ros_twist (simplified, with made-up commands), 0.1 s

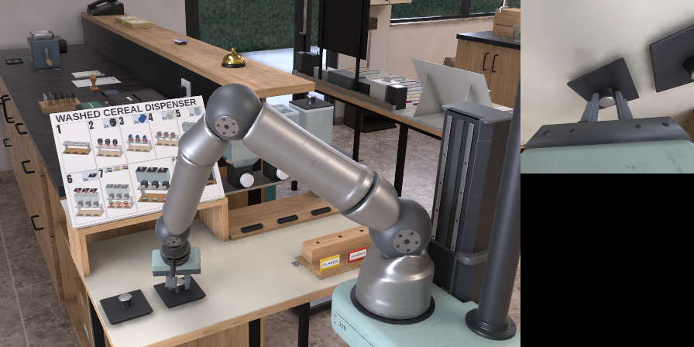R 337 -431 30, -16 -39 -91, 93 -37 0, 28. Base. Camera 719 710 809, -44 -82 -38, -88 47 0

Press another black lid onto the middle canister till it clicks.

twist: {linear: {x: -0.005, y: 0.001, z: 0.019}, angular: {x: 0.00, y: 0.00, z: 0.00}}
gripper: {position: 0.000}
cmd_vel: {linear: {x: 0.000, y: 0.000}, angular: {z: 0.00}}
